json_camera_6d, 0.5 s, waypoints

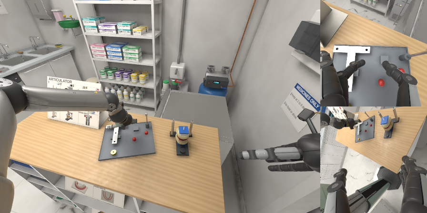R 262 134 359, -57 36 74, 82 26 51, 126, tips 0 -75 145, 23 74 147, 0 74 147, -23 74 147. L -199 99 827, -6 28 96, 99 -7 8, 40, tips 0 30 145, 23 -101 131, 0 -28 146, -23 -103 129. Base. Camera 693, 0 -78 -62
{"right": {"position": [0.262, 0.134, 0.359], "rotation": [0.009, -0.893, 0.450, 0.821, 0.264, 0.507], "gripper": 0.126, "thumb": [0.000, -0.075, 0.145], "index": [0.023, 0.074, 0.147], "middle": [0.000, 0.074, 0.147], "ring": [-0.023, 0.074, 0.147]}, "left": {"position": [-0.199, 0.099, 0.827], "rotation": [-0.088, -0.958, 0.274, 0.994, -0.068, 0.082], "gripper": 0.040, "thumb": [0.000, 0.030, 0.145], "index": [0.023, -0.101, 0.131], "middle": [0.000, -0.028, 0.146], "ring": [-0.023, -0.103, 0.129]}, "base": [0.000, 0.000, 0.000]}

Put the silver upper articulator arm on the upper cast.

{"right": {"position": [0.261, 0.134, 0.359], "rotation": [0.009, -0.893, 0.450, 0.821, 0.264, 0.507], "gripper": 0.126, "thumb": [0.000, -0.075, 0.145], "index": [0.023, 0.074, 0.147], "middle": [0.000, 0.074, 0.147], "ring": [-0.023, 0.074, 0.147]}, "left": {"position": [-0.279, 0.112, 0.861], "rotation": [-0.111, -0.958, 0.266, 0.991, -0.087, 0.104], "gripper": 0.041, "thumb": [0.000, 0.031, 0.145], "index": [0.023, -0.104, 0.128], "middle": [0.000, -0.028, 0.146], "ring": [-0.023, -0.103, 0.130]}, "base": [0.000, 0.000, 0.000]}
